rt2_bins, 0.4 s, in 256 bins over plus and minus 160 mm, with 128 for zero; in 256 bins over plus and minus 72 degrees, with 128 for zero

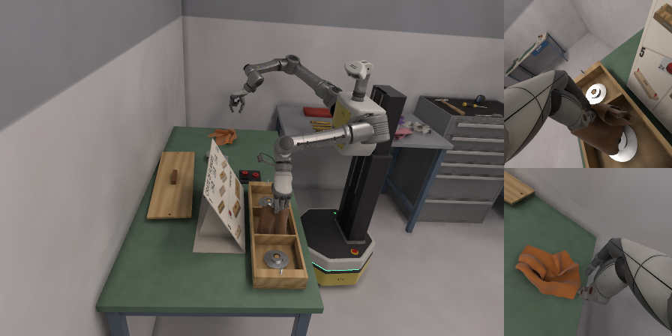R 675 -320 164, 0 -1 -100, 99 -17 0, 15, tips 15 29 134, 16 73 135, 7 47 80, -11 43 71. L 579 649 139, 0 0 -100, -6 -100 0, 0, tips 17 -43 133, 18 -59 134, 7 -49 68, -11 -46 60. Base. Camera 814 1566 866, -12 -85 -51, -99 10 7

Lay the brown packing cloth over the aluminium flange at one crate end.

0 128 128 128 128 128 128 218 128 128 128 128 128 128 128 128 128 128 128 128 130 149 117 128 128 128 255 128 128 128 128 128 128 128 128 128 128 128 128 128 128 128
